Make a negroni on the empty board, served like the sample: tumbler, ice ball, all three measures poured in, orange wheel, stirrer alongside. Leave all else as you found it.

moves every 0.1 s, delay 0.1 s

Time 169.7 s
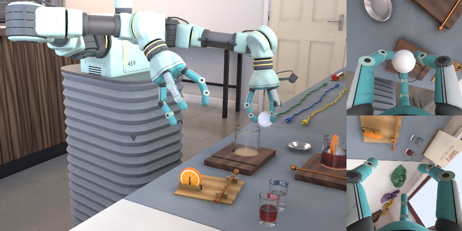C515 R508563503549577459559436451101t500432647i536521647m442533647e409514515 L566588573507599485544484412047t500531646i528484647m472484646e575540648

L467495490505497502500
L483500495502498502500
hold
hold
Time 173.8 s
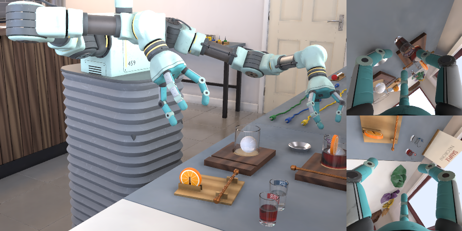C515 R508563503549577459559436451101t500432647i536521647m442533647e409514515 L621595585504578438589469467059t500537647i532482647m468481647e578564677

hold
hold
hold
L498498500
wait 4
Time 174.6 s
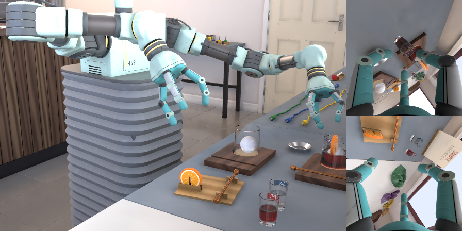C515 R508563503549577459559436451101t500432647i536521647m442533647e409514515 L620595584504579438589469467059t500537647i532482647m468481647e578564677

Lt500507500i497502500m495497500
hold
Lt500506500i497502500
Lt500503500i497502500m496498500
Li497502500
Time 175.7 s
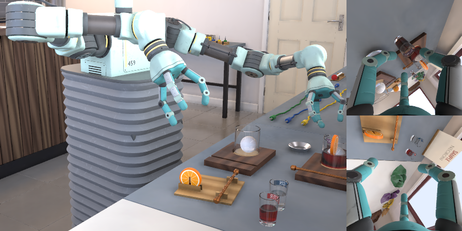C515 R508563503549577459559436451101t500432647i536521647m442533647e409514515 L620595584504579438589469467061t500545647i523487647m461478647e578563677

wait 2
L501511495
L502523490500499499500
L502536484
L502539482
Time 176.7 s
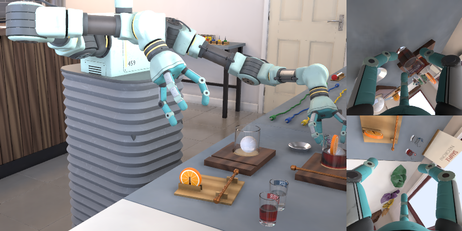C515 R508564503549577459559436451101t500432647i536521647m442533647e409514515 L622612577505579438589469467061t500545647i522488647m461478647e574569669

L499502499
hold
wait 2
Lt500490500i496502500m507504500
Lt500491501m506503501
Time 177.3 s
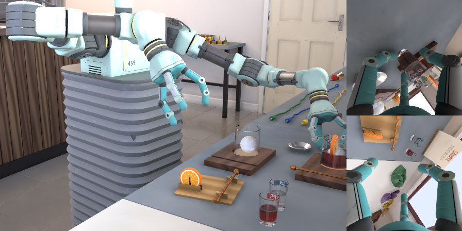C515 R508563503549577459559436451101t500432647i536521647m442533647e409514515 L622613576505579438589469467061t500545647i522488647m461478647e574570667

Lt500491501m506503501
Lt500491500m506503501
Lt500490499m507504500
Lm507504499
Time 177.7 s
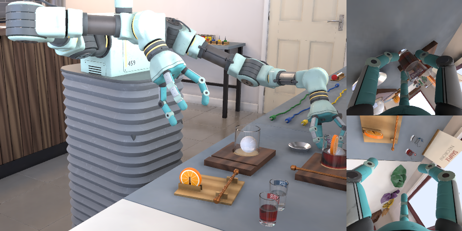C515 R508563503549577459559436451101t500432647i536521647m442533647e409514515 L622613576505579438589469467046t500534647i518490647m468481648e574570667

Lt500493499m507504499
Lt500493499m508505499
Lt500492499
Lt500492498
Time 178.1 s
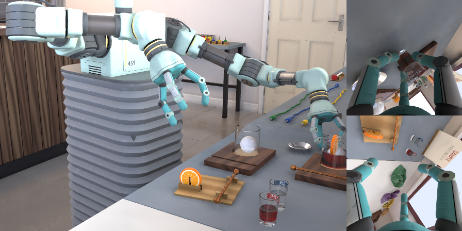C515 R508563503549577459559436451101t500432647i536521647m442533647e409514515 L622613576505579438589469467037t500527647i518490647m473483648e574570667

Li500500499m506505498
Lt500493497
Lt500494496
hold
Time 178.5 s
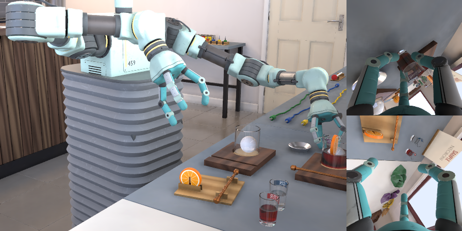C515 R508563503549577459559436451101t500432647i536521647m442533647e409514515 L622613576505579438589469467037t500525647i518490646m473482648e574570667

L498494501500501500500
L496483500500502499500
L487473499500507496500
L474466496500514491500
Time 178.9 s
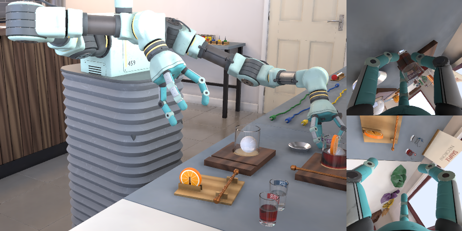C515 R508564503549577459559436451101t500432647i536521647m442533647e409514515 L621612576504579439589469467037t500525645i518489646m473482648e574570667

L462468494500520487500
L454471493500524485500
L451474492500526484500e502498506
L450476492500526484500
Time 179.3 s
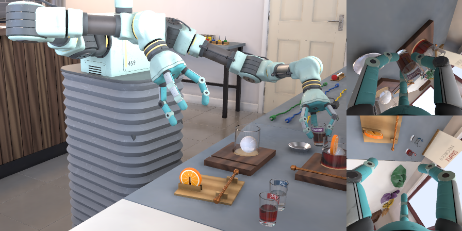C515 R508563503549577459559436451101t500432647i536521647m442533647e409514515 L610602574502578438575457449037t500525645i518489646m473481648e576567672

L450476491500527484500
L450476492500527484500
L450476492499527484500
L450476492499526484500
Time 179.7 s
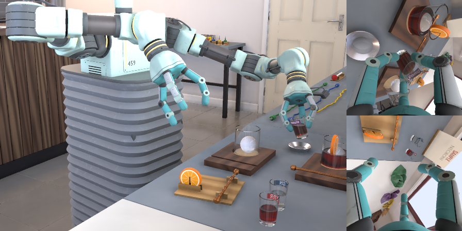C515 R508564503549577459559436451101t500432647i536521647m442533647e409514515 L596595571499579438551448432036t500525645i518489646m473481648e577566673

L450477492498526484500
L451476491498526484500
L456482492498524486500
L465491494499519489500
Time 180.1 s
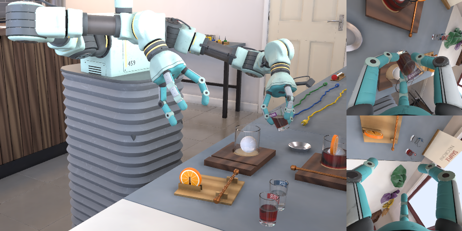C515 R508563503549577459559436451101t500432647i536521647m442533647e409514515 L580588568495578438520440422036t500525645i518489646m473481648e578562671

L476499497499513493500
L487501499
hold
L498499501500501500500
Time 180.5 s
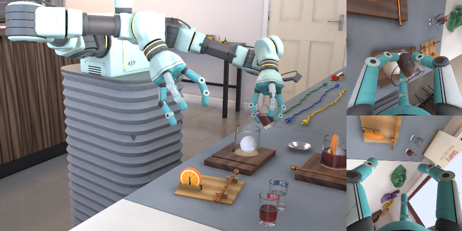C515 R508564503549577459559436451101t500432647i536521647m442533647e409514515 L571587566492578438499438421036t500525645i518489646m473481648e578561669

hold
hold
hold
hold
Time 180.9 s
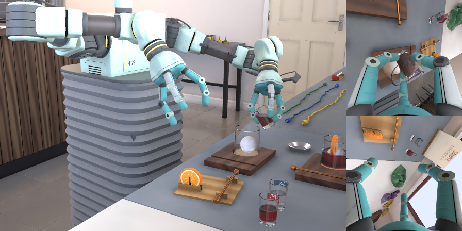C515 R508564503549577459559436451101t500432647i536521647m442533647e409514515 L570587566492579439499438421036t500525645i518489646m473481648e578561669

hold
hold
hold
hold
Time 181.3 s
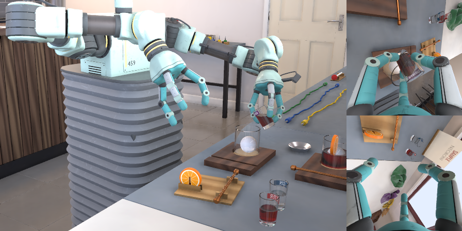C515 R508564503549577459559436451101t500432647i536521647m442533647e409514515 L570587565492579439499438421036t500525645i518489646m473481648e578561669

L499500499499505496500
L497501496498510492500
L496502493497515488500
L495502492497518486500
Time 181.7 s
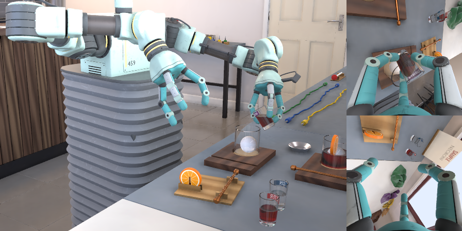C515 R508563503549577459559436451101t500432647i536521647m442533647e409514515 L570587565492578438494438422036t500525645i518489646m473481648e578561669

L494502491497519485500
L494502492497520484500
L494501493496519484500
L494500494496519484500
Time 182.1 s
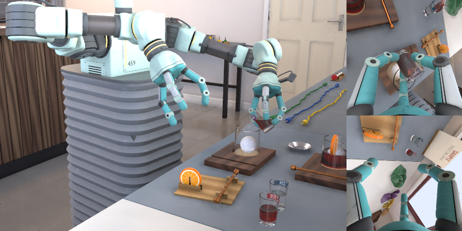C515 R508564503549577459559436451101t500432647i536521647m442533647e409514515 L568589561492578438465439429036t500525645i518489646m473481648e578559666

L494499495495519484500
L494498495495519484500
L494497496495519484500
L494497497495519485500
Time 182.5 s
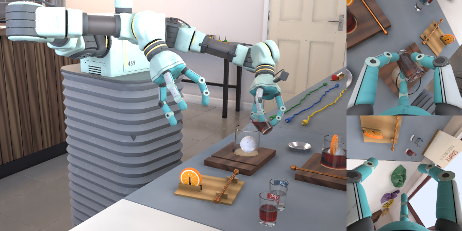C515 R508564503549577459559436451101t500432647i536521647m442533647e409514515 L567589559492576436443444440036t500525645i518489646m473481648e578558666

L493497498494519485500
L493497499493518485500
L493497499491518484500
L493498500490517484500
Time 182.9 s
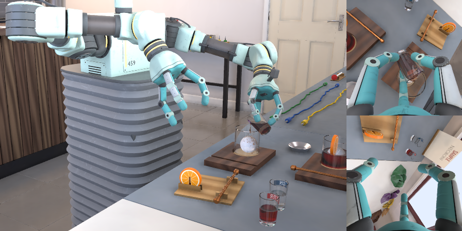C515 R508564503549577459559436451101t500432647i536521647m442533647e409514515 L565588558492574433423452457036t500525645i518489646m473481648e578558666

L492498501490517484500
L492498501489516484500
L492497502488516484500
L492497503487515484500
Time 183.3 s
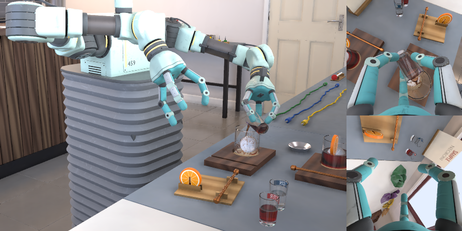C515 R508564503549577459559436451101t500432647i536521647m442533647e409514515 L562588557491568427409464478036t500525645i518489646m473481648e578559669

L492497504486514484500
L492497505485513484500
L493496506484512485500
L493495506483511485500
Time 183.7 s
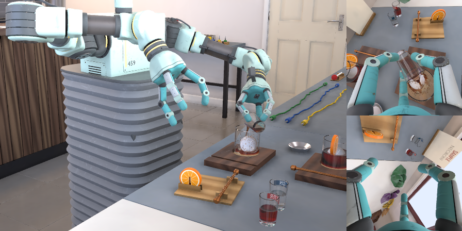C515 R508564503549577459559436451101t500432647i536521647m442533647e409514515 L560587558490557418402481499036t500525645i518489646m473481648e578564676

L493494507481509486500
L493494508480508487500
L494495508480506488500
L495496508482505489500
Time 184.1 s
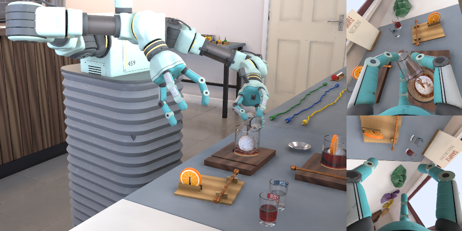C515 R508564503549577459559436451101t500432647i536521647m442533647e409514515 L558585560489541409401498512036t500525645i518489646m473481648e576570683

L497497506487503493500
hold
hold
L499498501
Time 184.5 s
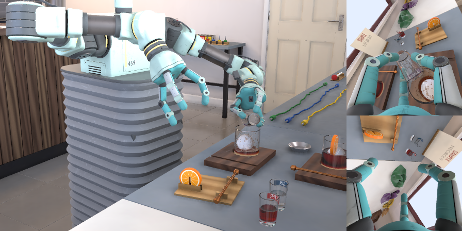C515 R508563503549577459559436451101t500432647i536521647m442533647e409514515 L557584561488529405401508515036t500525645i518489646m473481648e574574686

hold
hold
L500500499506499504500
L502501497513497508500
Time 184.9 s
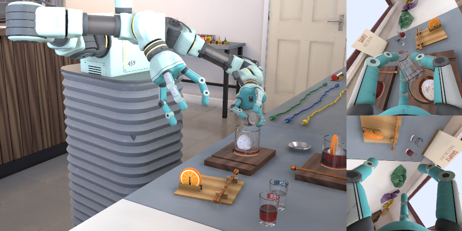C515 R508564503549577459559436451101t500432647i536521647m442533647e409514515 L557584561488529405401508515036t500525645i518489646m473481648e574574686

L505502493522492515500
L508502492528488521500
L510501492530483527500
L512499495530478530500
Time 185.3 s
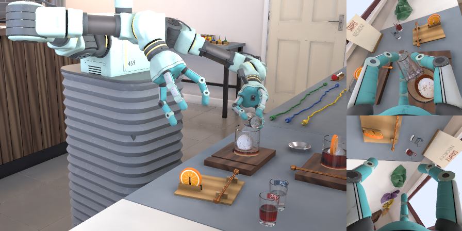C515 R508563503549577459559436451101t500432647i536521647m442533647e409514515 L559586559489545411401493508036t500525645i518489646m473481648e576568680

L513497498528473532500
L514496500525470533500
L513495503521466534500
L512496505518464534500
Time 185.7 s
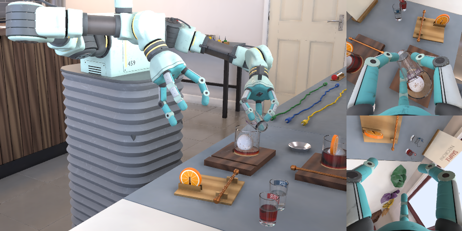C515 R508564503549577459559436451101t500432647i536521647m442533647e409514515 L563586558491567426411461475036t500525645i518489646m473481648e578560670

L510495509514462534500
L510496511511461533500
L511498513509460532500
L516500513508459532500
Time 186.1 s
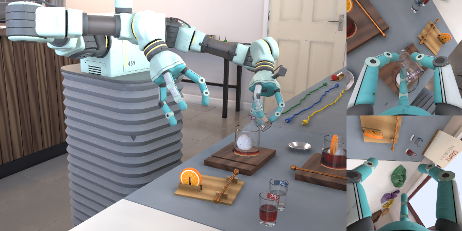C515 R508564503549577459559436451101t500432647i536521647m442533647e409514515 L566586560492576436449441437036t500525645i518489646m473481648e578558666

L528506514507459531500
L542512515506459530500
L558519517505459528500e497516508
L569524517505459527500e496515505
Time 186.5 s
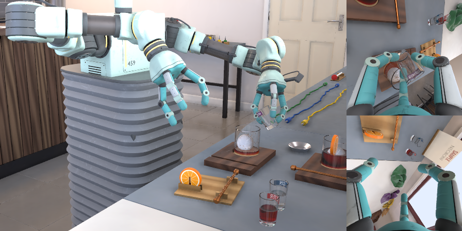C515 R508563503549577459559436451101t500432647i536521647m442533647e409514515 L574587564493579438503439421036t500525645i518489646m473481648e578561668

L575527518504460527500
L577528518503460526500
L576528518503460526500
L574528517503461524500
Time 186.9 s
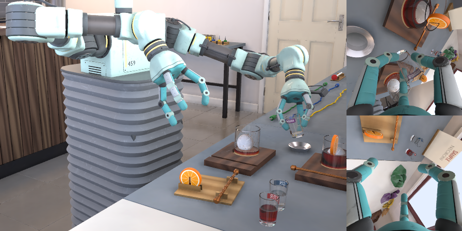C515 R508563503549577459559436451101t500432647i536521647m442533647e409514515 L597596570496580440555451432036t500525645i518489646m473481648e576565670

L564529515502466521500
L550530512501473516500
L531529508501483510500
L514525505
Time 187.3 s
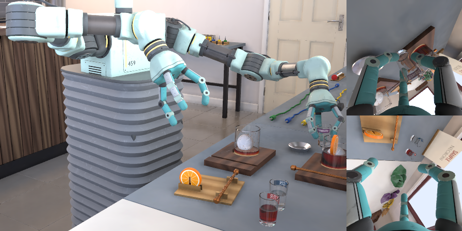C515 R508564503549577459559436451101t500432647i536521647m442533647e409514515 L621607575499581441588473461036t500525645i518489646m473481648e575564663

L504516503500496501500
L500508502
hold
hold
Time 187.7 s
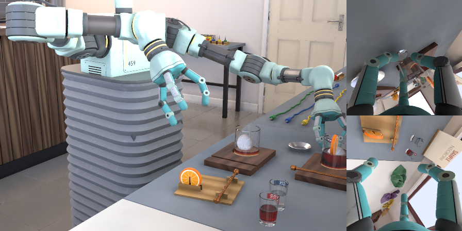C515 R508564503549577459559436451101t500432647i536521647m442533647e409514515 L623613575500581441591475466036t500525645i518489646m473481648e574566662

hold
hold
Lt500509501i505497500m493496501
Lt500509500i504498499
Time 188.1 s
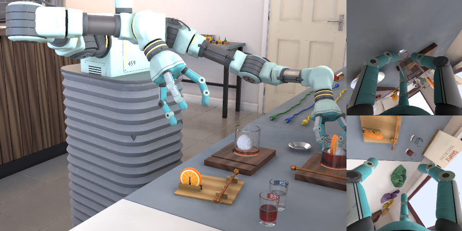C515 R508563503549577459559436451101t500432647i536521647m442533647e409514515 L623613575501581441591475466036t500525645i518489646m473481648e574566662

Lt500509500i504497500m493496501
Lt500510500i501499500m494498499
Lt500512501i500500501m495499499
Lt500509501i499501501m495499498
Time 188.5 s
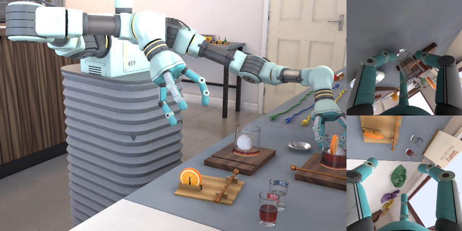C515 R508563503549577459559436451101t500432647i536521647m442533647e409514515 L623613575501581441591475466054t500538646i522487646m466478648e574566662

hold
Lm498500499
hold
hold
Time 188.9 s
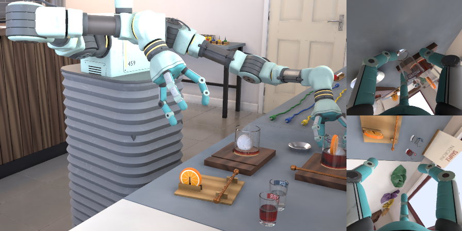C515 R508564503549577459559436451101t500432647i536521647m442533647e409514515 L623613575501581441591475466060t500544646i522488647m462477647e574566662

R512507498 L498487507
R525517495 L498474513
R543531490500500501500 L498460519
R555539488 L497453524
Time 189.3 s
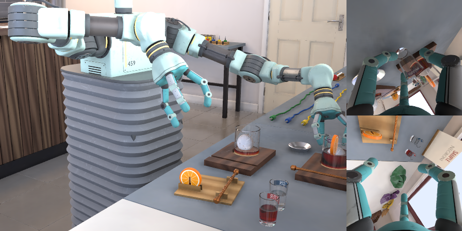C515 R511565502549577459559436451101t500432647i536521647m442533647e412515515 L623610577501581441591475466060t500544646i521488647m462477647e575565664

R562545486 L494449530500497500500
R564546486500500500500e570524503 L489448538499494500500e509491544
R564547486500500500500 L484448547498489500500e507495554
R562545486500500500500 L479449553497485500500e503497560
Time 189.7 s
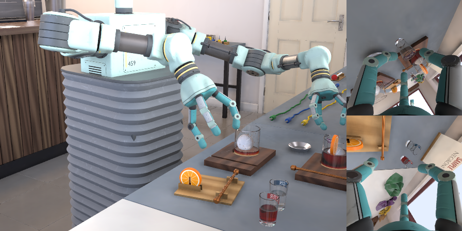C515 R529579497548578459560437450101t500432647i536521647m442533647e431520514 L622595585503581441591474469060t500544646i521488647m462477647e579561676

R554539488 L477450557497483500500
R543530490 L476451557497483500500
R526518494 L476452556497483500500
R512509497 L476454554497483500500
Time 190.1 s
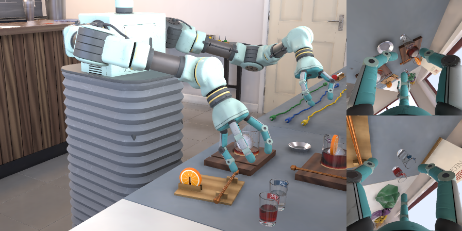C515 R548593493547578459560438450101t500432647i536521647m442533647e451529518 L616579602514579440595473486060t500544646i521488647m462477647e579559696

R503502499 L479459547498485500500
L483467537498489500500
L489480522499493500500
L495490511
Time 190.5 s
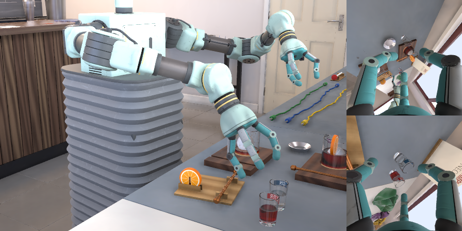C515 R551595493548578459560437450101t500432647i536521647m442533647e454531519 L609565619525577441596472505060t500544646i521488647m462477647e577553714

hold
hold
hold
hold
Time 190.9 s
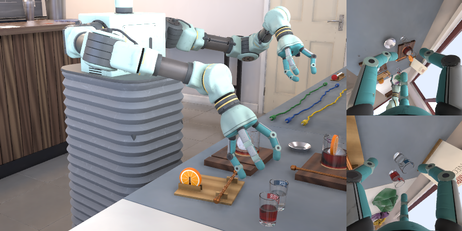C515 R551595493548578459560437450101t500432647i536521647m442533647e454531519 L608564621526577441596473506060t500544646i521488647m462477647e576553714

hold
hold
R498498499 L498498499
hold
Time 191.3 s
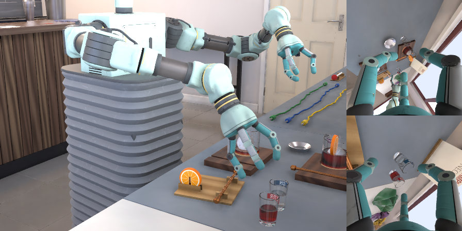C515 R551595493548578459560437450101t500432647i536521647m442533647e454531519 L608564621526577441596472506060t500544646i521488647m462477647e576553714

hold
hold
hold
Rt500522502i503502500m514492502
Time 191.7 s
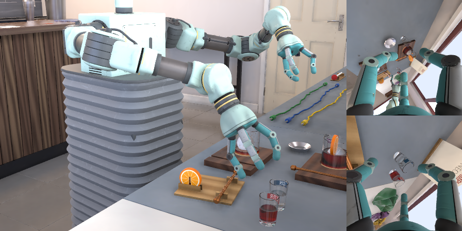C515 R551595492548578459560437450101t500432647i536521647m442533647e454531519 L608564621526577441596472506060t500544646i521488647m462477647e577553714

hold
Rt500522500m514492501
Rt500520499m509495500
R498499501t500518499m506497499
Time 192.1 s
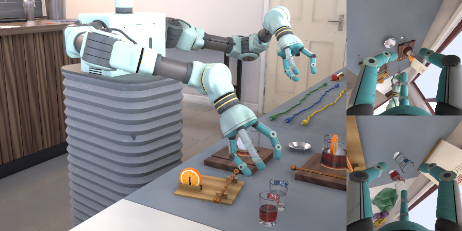C515 R551595492548578459560437450079t500453649i538522647m454526648e454531519 L608564621526577441596472506060t500544646i521488647m462477647e577553714

Rt500516499m504498499
Rt500510499
Rt500505499
hold
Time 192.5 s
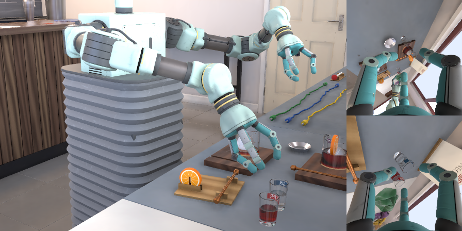C515 R551595492548578459560437450062t500473647i538522647m460523647e454531519 L608564621526577441596472506060t500544646i521488647m462477647e577553714

hold
R503511497
R508523493501500500500
R512535490
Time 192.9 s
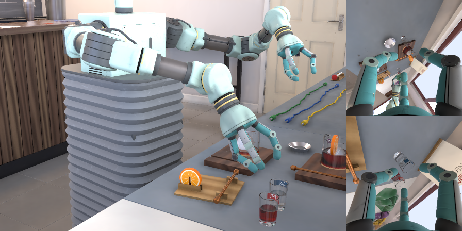C515 R551595492548578459560437450061t500475647i538522647m460523647e454531519 L608564621526577441596472506060t500544646i521488647m462477647e577553714

R514538489
R513537490
R511533491
R506522493
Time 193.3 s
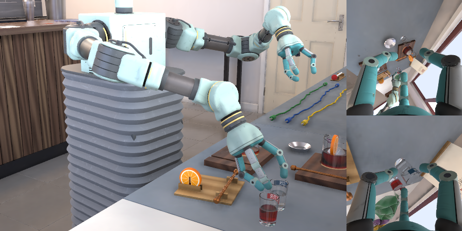C515 R556607489548578460560438450061t500475647i538522647m460523647e460540521 L608564620526577441596473506060t500544646i521488647m462477647e577553714

hold
hold
hold
hold
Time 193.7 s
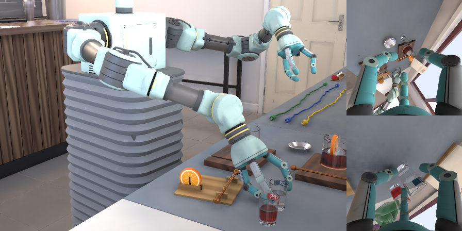C515 R557613487548578460560438450061t500475647i538522647m460523647e463544523 L608564621526577441596473506060t500544646i521488647m462477647e577553714

Rt500504500i494496500m507496500
hold
Ri494496500m507496500
Ri494497500m507496500
